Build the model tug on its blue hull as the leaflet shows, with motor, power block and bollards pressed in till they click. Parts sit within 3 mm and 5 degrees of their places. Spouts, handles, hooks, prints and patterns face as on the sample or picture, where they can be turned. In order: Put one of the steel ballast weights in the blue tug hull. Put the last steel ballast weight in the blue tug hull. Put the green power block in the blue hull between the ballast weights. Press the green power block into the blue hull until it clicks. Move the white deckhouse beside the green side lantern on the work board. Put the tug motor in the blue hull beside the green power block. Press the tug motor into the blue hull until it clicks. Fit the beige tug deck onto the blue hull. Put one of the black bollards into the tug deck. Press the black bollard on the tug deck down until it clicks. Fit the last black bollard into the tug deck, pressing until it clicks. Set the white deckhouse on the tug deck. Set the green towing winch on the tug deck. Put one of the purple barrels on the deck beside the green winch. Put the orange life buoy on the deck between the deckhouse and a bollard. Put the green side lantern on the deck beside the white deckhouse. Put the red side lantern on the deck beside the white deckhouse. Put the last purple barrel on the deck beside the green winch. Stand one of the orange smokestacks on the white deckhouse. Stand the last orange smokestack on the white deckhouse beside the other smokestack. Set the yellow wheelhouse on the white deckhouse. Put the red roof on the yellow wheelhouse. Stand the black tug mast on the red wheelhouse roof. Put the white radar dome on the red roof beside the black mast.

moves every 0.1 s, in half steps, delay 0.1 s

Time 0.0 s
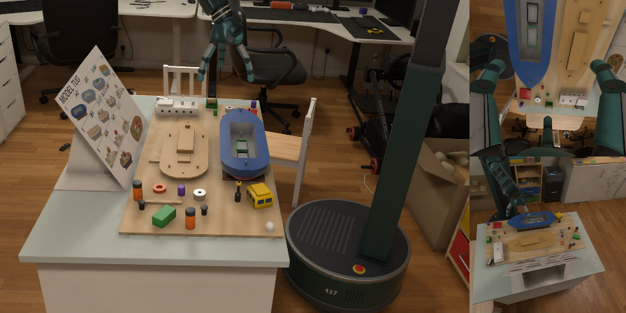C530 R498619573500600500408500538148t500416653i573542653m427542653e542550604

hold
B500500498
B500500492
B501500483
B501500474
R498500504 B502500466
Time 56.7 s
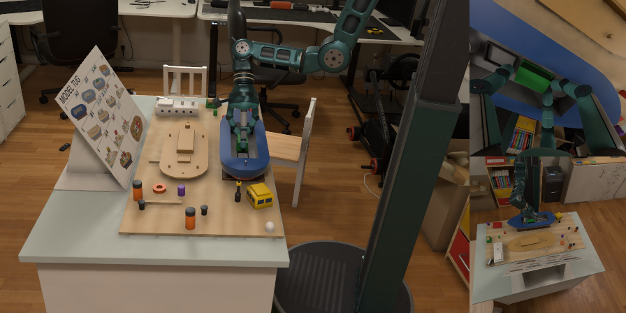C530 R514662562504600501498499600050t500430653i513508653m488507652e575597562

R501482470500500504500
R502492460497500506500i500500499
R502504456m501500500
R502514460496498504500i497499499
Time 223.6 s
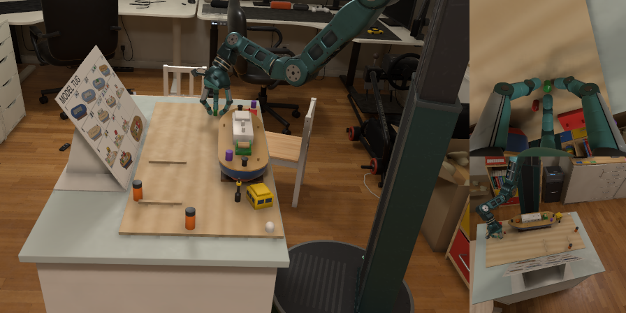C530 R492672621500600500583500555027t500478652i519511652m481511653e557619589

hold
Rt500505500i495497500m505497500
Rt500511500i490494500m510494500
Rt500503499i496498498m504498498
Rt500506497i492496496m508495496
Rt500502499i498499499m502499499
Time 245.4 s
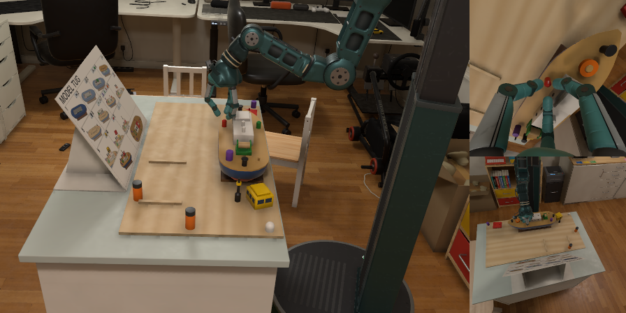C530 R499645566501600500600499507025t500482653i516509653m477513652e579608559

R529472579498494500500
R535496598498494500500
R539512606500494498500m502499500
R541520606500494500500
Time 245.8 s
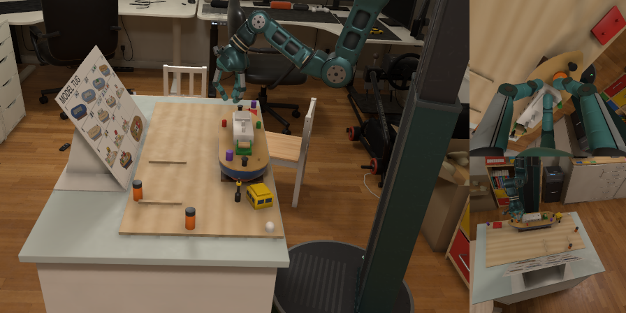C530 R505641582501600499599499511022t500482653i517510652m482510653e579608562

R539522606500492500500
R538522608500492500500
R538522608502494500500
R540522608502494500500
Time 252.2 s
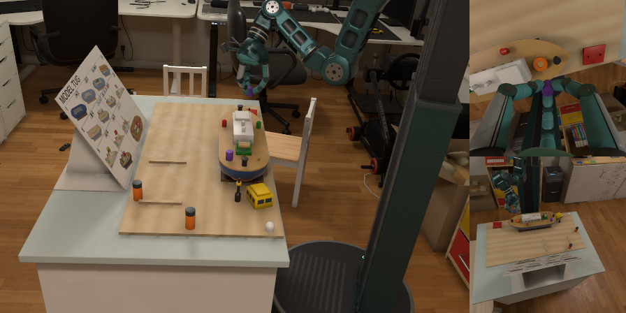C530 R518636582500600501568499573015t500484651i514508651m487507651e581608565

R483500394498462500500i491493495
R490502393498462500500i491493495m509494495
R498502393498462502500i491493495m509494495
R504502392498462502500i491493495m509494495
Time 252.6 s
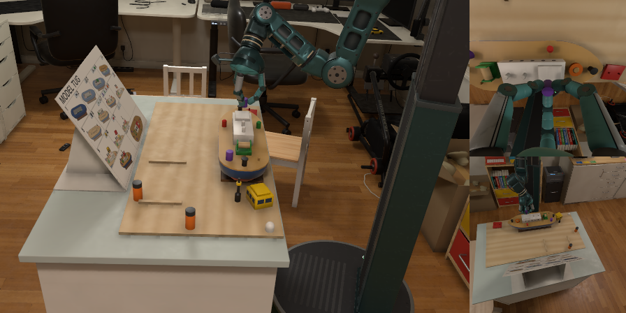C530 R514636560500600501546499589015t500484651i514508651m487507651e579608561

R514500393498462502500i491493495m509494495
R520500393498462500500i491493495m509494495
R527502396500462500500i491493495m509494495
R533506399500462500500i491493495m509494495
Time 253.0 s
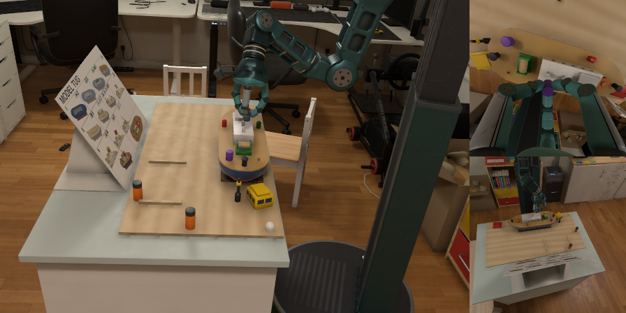C530 R516636538499600501520499598015t500484651i514508651m487507651e579608556

R536518409498466500500i491493495m509494495
R535534423498470500500i491493494m509494495
R527546448498480500500i491493494m509494495
R517550471498490500500i491493495m509494495
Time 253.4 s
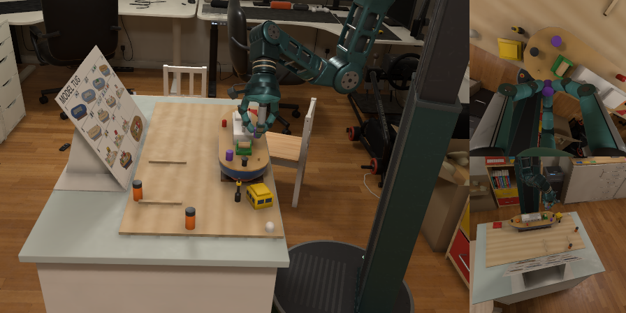C530 R523640519498600501495499600015t500484651i514508651m487507651e581609553

R507542491498496500500i491493495m509494495
R500528498i491493495m509494495
R498512500i491493495m509494495
Ri491493495m509494495
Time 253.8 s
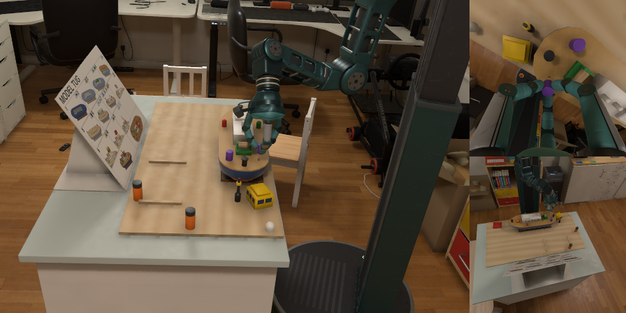C530 R525648515498600500490499599015t500484651i514508650m487507651e584609553

Ri491493495m509494495
Ri491493495m509494495
Ri491492495m509494495
Ri491492495m509494495
Ri491492495m509494495
Ri491492495m509494495
Ri491492495m509494495
R498504502498500498500i491492495m509494495
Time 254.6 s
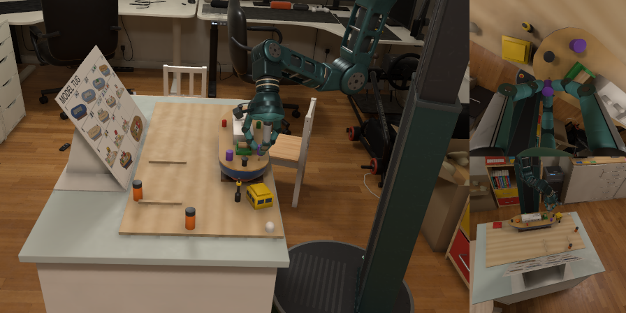C530 R525649515498600500490500600015t500484651i514508651m487507651e584609553

R496508504496500498500i491492495m509494495
R496510504i491492494m509494495
R498512502i491492494m509494495
R500512500i491492494m509494495
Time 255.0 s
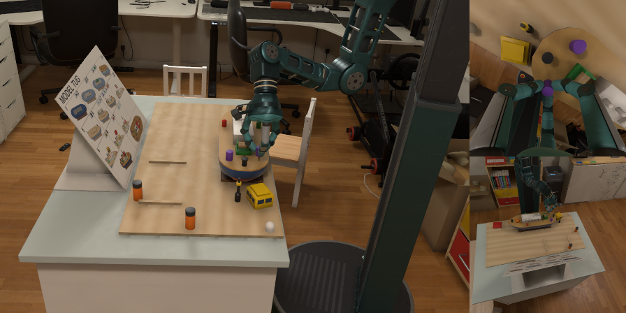C530 R524650515499600498490502600015t500484651i514508651m487507651e584609553

R500512500i491492495m509494495
R500512500i492492495m509494495
R500512500i492492495m509493495
R500512500i491492495m509493495
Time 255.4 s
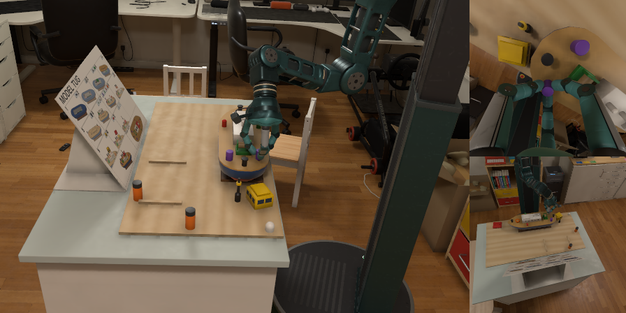C530 R524653515499600499490501600015t500484651i514508651m487507651e584609553

R500512500i491492495m509493495
R500508500i491492495m509493495
Ri491492495m509493495
Ri491492495m509493495
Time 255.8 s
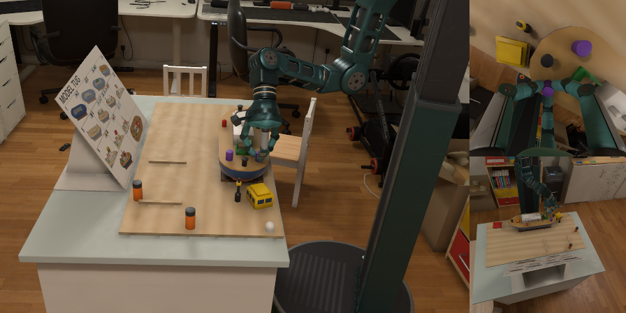C530 R524654515499600498490501600015t500484651i514508651m487507651e585609553

Ri491492495m509493495
R500504500500502498500i492493495m508494495
R500502500t500503499i496497498m504497498
R500500500t500499500i500500501m500500501
R500498500i501501500m499500500
Rt500498500i501501500m499501500
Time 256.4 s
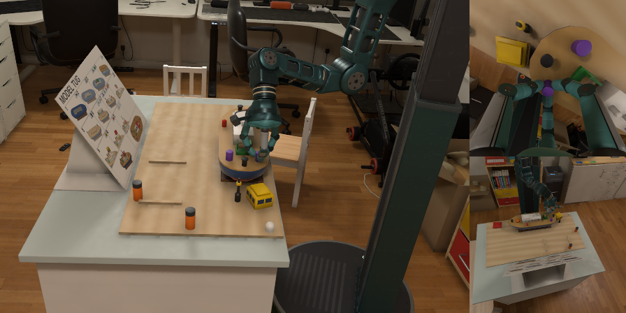C530 R524654515500600498491502600016t500483651i515508651m486508651e585609553

Ri502501499m498501499
Rt500499500
Ri501500500
R500492500t500494500i505503501m494503501
R500480500t500493501m494504502
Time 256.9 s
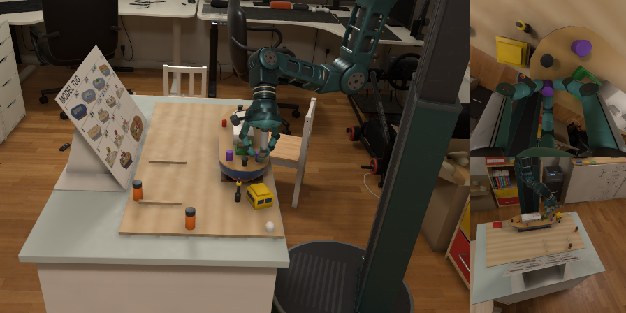C530 R524654515500600499491501600021t500481651i517510651m484509651e585609553

R497464494i505503501m494503501
R489450485500504500500i503502501
R471450465500512500500m498501500
R451460443500524500500t500499500
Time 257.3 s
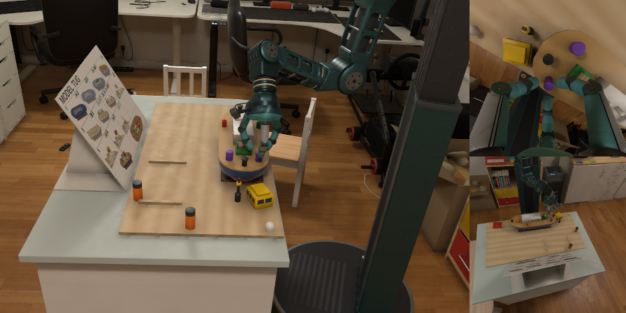C530 R524647514500600498492502600034t500475652i522513652m478513652e582609552

R439474424500532498500
R431486415500536500500
R428492411500540500500
R428494411500540500500
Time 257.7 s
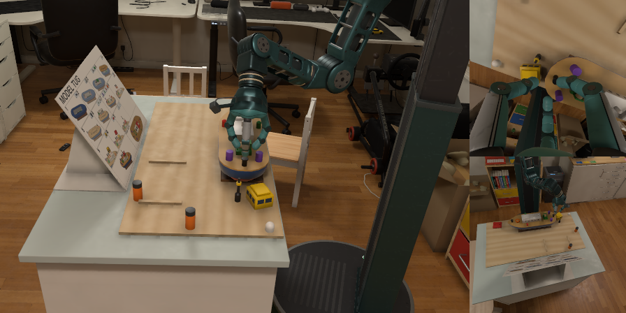C530 R512641500500600499512501599036t500474652i523513652m477513652e570605545

R428492413500540500500
R428494413500540502500
R430496413500538502500
R431496417500536502500
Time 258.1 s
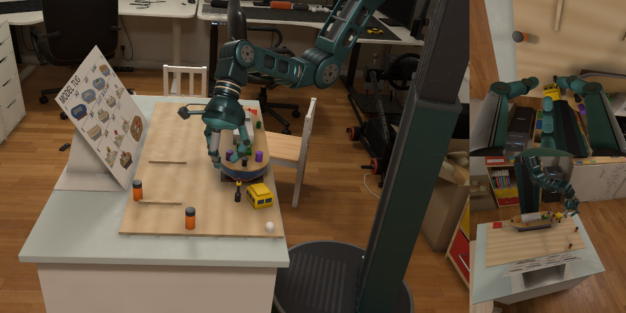C530 R497640482501600500540500592036t500474652i523513652m477513652e558597533

R440498428500530502500
R451502441500522502500
R467508461
R480512478500504502500
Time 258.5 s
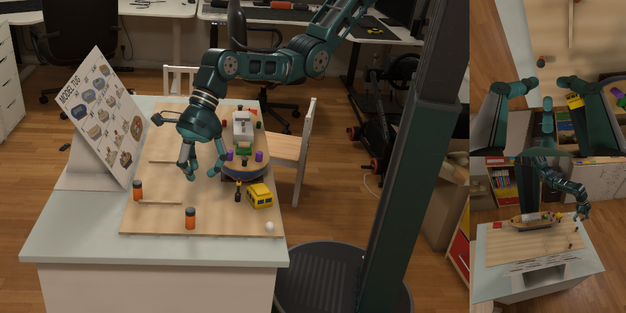C530 R485640467501600500558499581036t500474652i523513652m477513652e548585521

R491510491
hold
hold
hold
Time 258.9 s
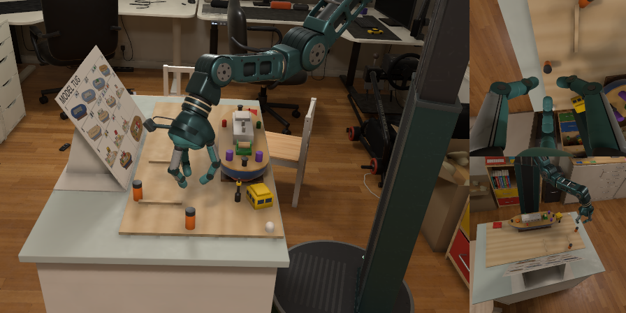C530 R482641464500600500560500580036t500474652i523513652m477513652e545581518

hold
R500506500e500506500
R500522500e500522500
R500538500e500538500
R500550500e500546500
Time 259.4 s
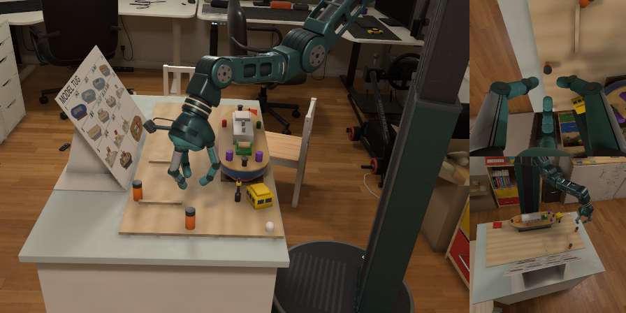C530 R482643464500600500560500580036t500474652i523513652m477513652e545583518

R500554500e500546500
R500550500e500544500
R500538500e500544500
R500518500e500532500
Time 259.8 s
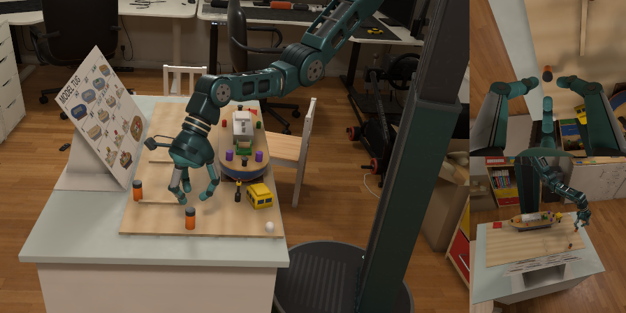C530 R482654464500600500560500580036t500474652i523513652m477513652e545593518

hold
hold
hold
R500502500
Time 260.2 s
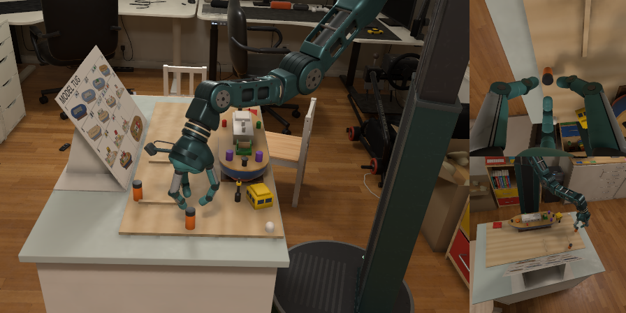C530 R482656464500600500560500580036t500474652i523513652m477513652e545597518

hold
R500504500
R500510502
R502522502
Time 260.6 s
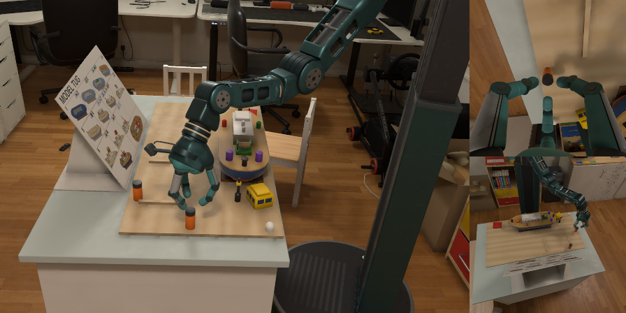C530 R482656464500600500560500580036t500474652i523513652m477513652e545597518

R502532502
R500536500
R500534500
R500526500
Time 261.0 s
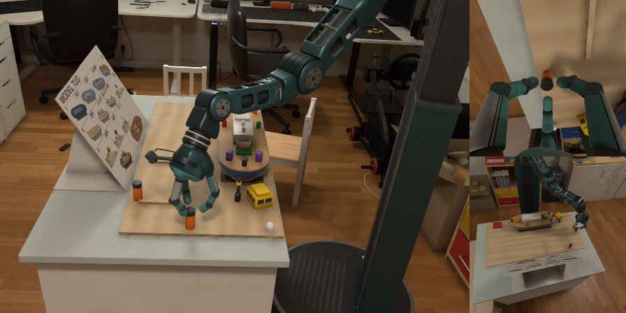C530 R482662464500600500560500580036t500474652i523513652m477513652e545596518

R500518500
hold
R500504500
hold
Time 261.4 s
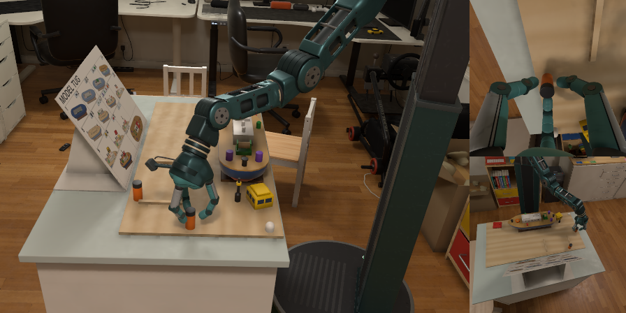C530 R482666464500600500560500580036t500474652i523513652m477513652e544595518

hold
hold
Rt500506500i495497500m505497500
Rt500511500i490494500m510494500
Rt500502499i496498499m503498499
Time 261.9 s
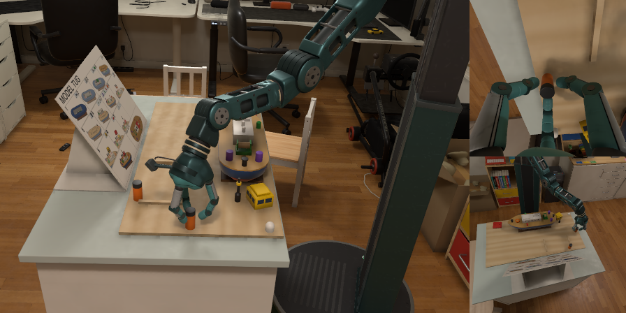C530 R482666464500600500560500580031t500477652i521512652m479512652e544595517

Rt500501500i499500500m501500500
Rt500502499i497498499m502499499
Rt500508498i492495497m508495497
Rt500511496i487492494m513492494
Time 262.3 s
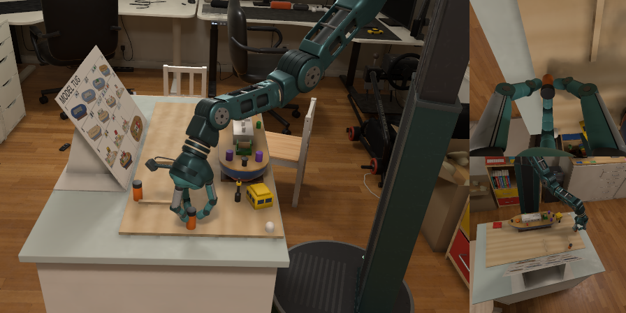C530 R482666464500600500560500580022t500481652i516509652m483510652e544595517

Rt500511496i487492493m514492493
hold
hold
R500488500
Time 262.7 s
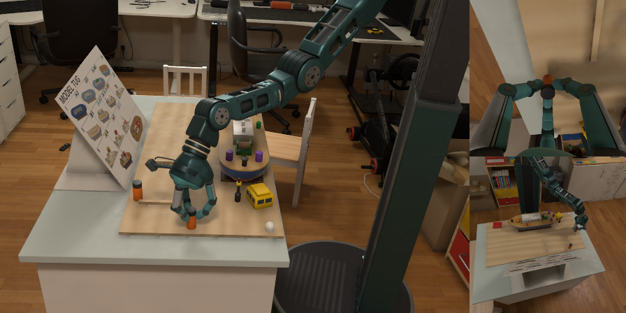C530 R482666464500600500560500580019t500483652i515509652m484509651e544595518

R500474502
R501452506
R507434515500504500500
R515424537500508500500
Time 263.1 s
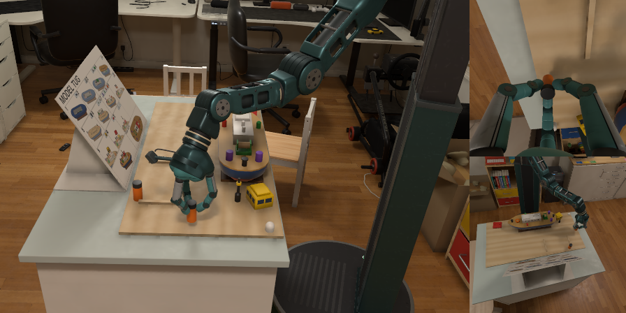C530 R482660465500600500560500580019t500483652i515509652m484509651e545597519

R524426562500512500500
R531440583500516500500
R534454595502518500500
R537466602502518498500
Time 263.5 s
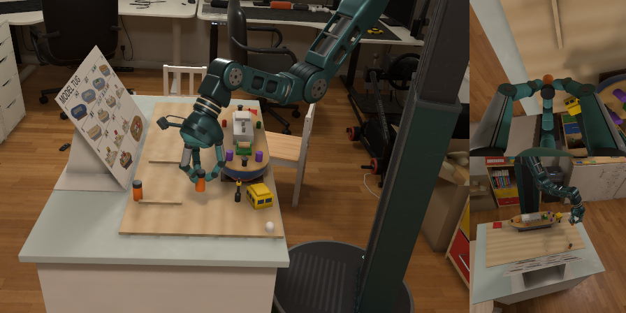C530 R488646478499600499567501574019t500483652i515509652m484509651e551606526

R537470604502518498500
R537472604500518498500
R537472604500516498500
R537470604502516498500
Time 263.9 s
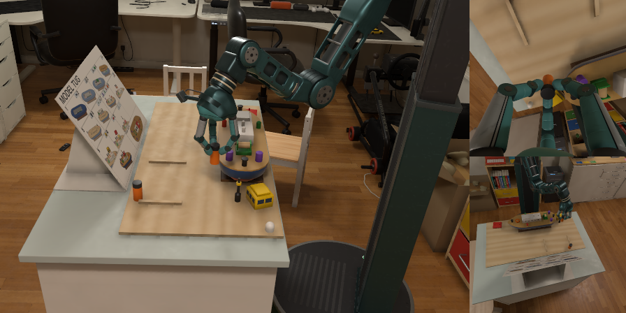C530 R495639499499600499576501565019t500483652i515509652m484509651e559614537

R535470604502518498500
R535472602502518498500
R535472602502518498500
R537472604502518498500
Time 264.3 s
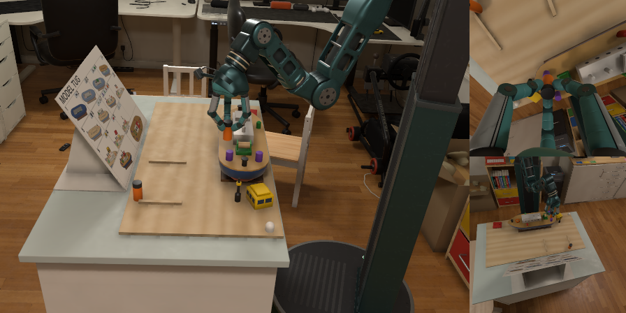C530 R503633520499600500583501556019t500483652i515509652m484509651e565618545

R537472604500518500500
R535478600500516500500
R532488593502512498500
R525508575502508498500
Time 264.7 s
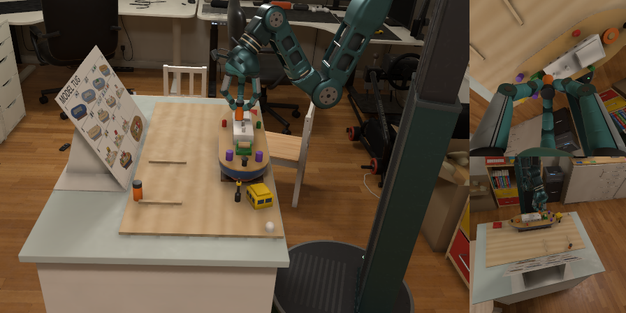C530 R510628540499600499589501545019t500483652i515509652m484509651e569621553

R517524552
R509528529
R503522512502502500500t500510495m513493494
R500512502
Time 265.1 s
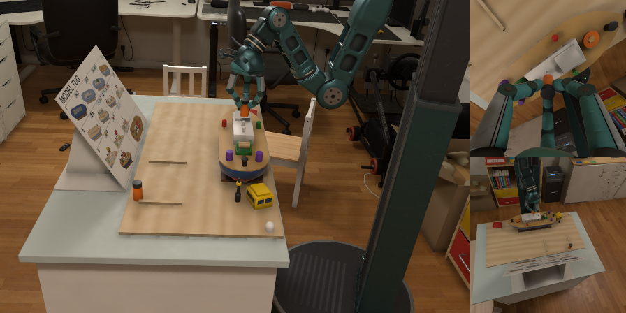C530 R514632550500600500590500543019t500483652i515509652m484509651e575622557

hold
hold
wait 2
R500504500
R498508500498498500500
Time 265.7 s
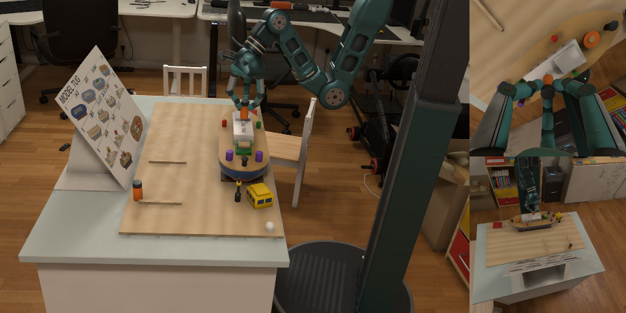C530 R514633550499600500591500542019t500483652i515509652m484509652e576623557

R498510498
R498510500
R500512500
R500512500
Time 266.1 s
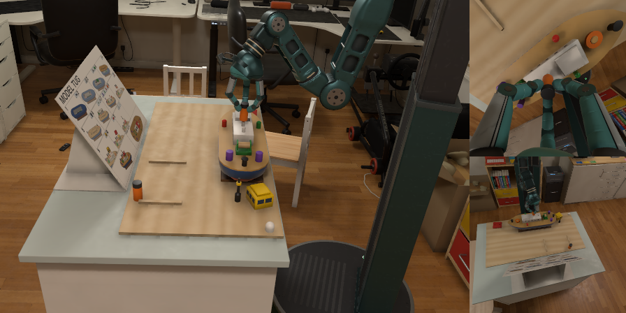C530 R513635550500600500590501543019t500483652i515509652m484509652e577623557

R500512500
R502512500
R502514500
R500514500
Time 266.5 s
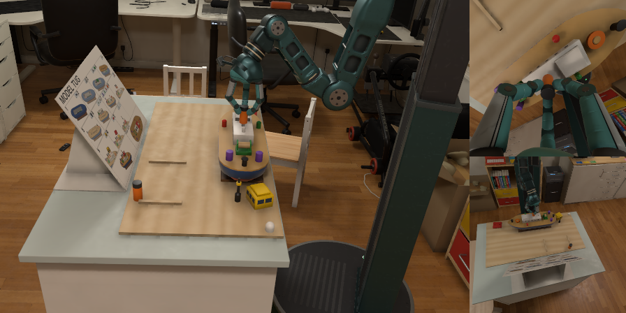C530 R513637550499600500590501543019t500483652i515509652m484509652e579623557

R500514500
R500514500
R500514500
hold
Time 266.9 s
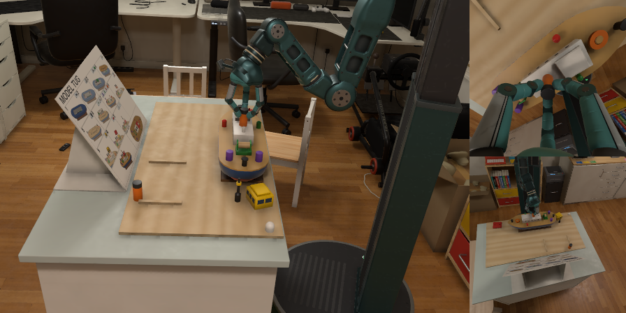C530 R513640550499600500590501543019t500483652i515509652m484509652e581624557

hold
R500500500
hold
Ri487494494m513494494
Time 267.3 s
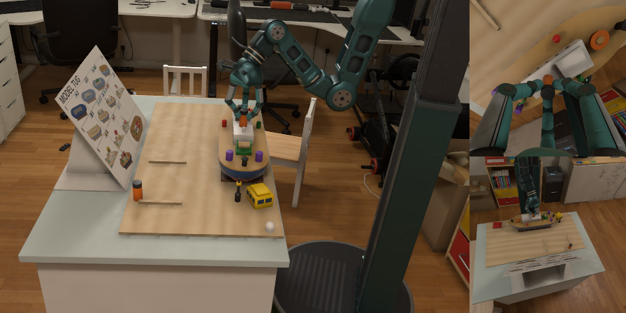C530 R513640550499600500590501543019t500483652i515509652m485509652e581624557

Ri487494494m513494494
Ri487494494m513494494
Ri487494494m513494494
Rt500506498i493496497m508497497
Rt500501500i499500500m501500500
R500500500t500499500i501500500m499500500
Rt500499500i501501500m499501500
Rt500498499i502501499m498501499
Rt500497500i502501500m498501500
Rt500497500i503502500m497502500
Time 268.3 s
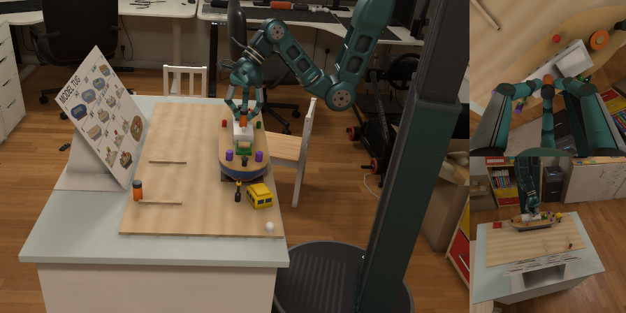C530 R513640550499600500590501543023t500480652i517510652m483510652e581624557

Rt500497500
Rt500498500i502501500
Rt500498500
Ri501501500
Rm499500500
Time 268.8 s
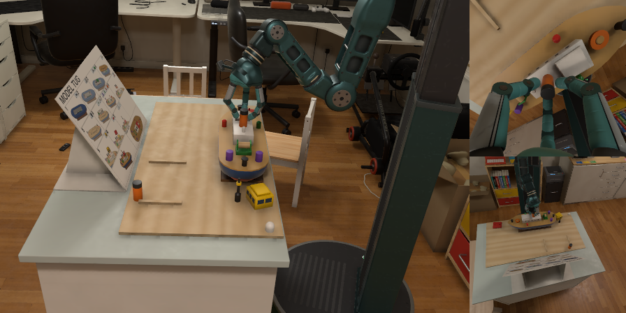C530 R513640550499600500590501543031t500476652i521512652m480512652e581624557

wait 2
R500488500t500498500i502501500m498501500
R500476500
R493466493
R483462486
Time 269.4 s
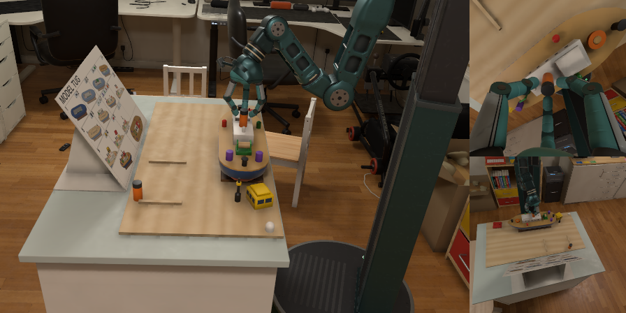C530 R513637550499600500590501543035t500474652i522513652m478513652e580623557

R463466469500498500500
R444472451500496498500
R426476433500494498500
R416478426500492500500
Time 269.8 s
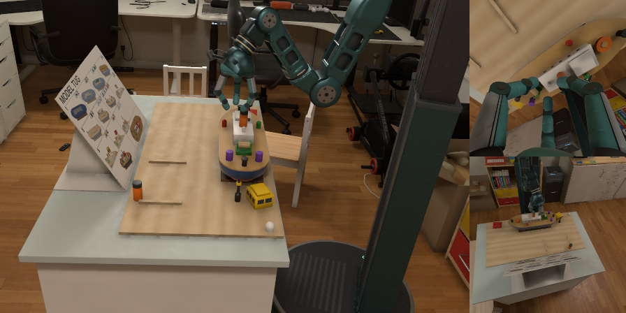C530 R505630542500600500590500545036t500474652i523513652m477513652e569621555

R414480424500490502500
R416480424500490502500
R415478424500490502500
R415480424500490500500
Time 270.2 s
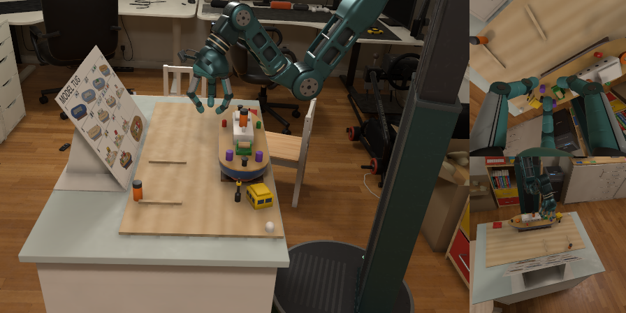C530 R487626526500600500586500550036t500474652i523513652m477513652e553613548

R413480424498490500500
R413480424498492502500
R413480424500492502500
R415480424500490502500
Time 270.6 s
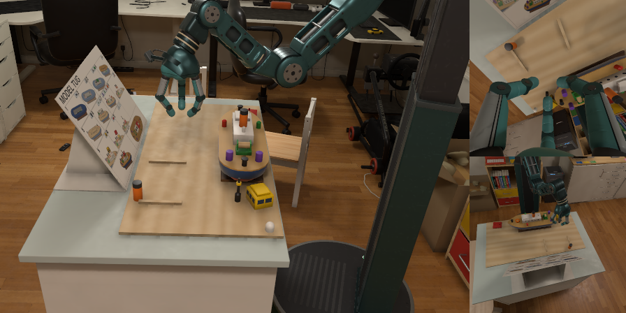C530 R470622511501600500583499556036t500474652i523513652m477513652e539601539

R416480428500490502500
R422482431498492504500
R433486442498494504500
R446490453
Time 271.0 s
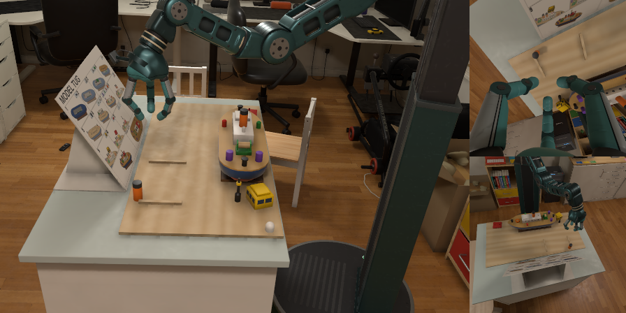C530 R453618496501600501579499561036t500474652i523513652m477513652e527582530

R461492470
R476494482
R489498493
hold
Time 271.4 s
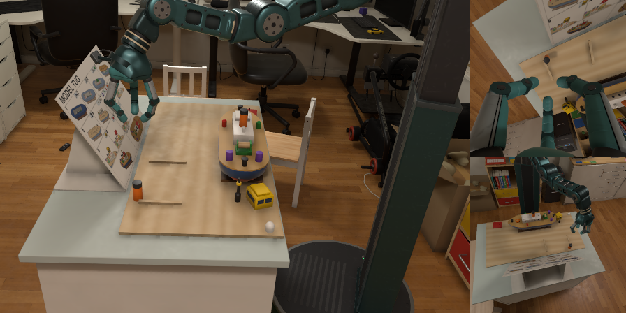C530 R446617490500600500579500562036t500474652i523513652m477513652e521568526

R500502502500500500500
hold
R500500500
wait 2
R500506500e500506500
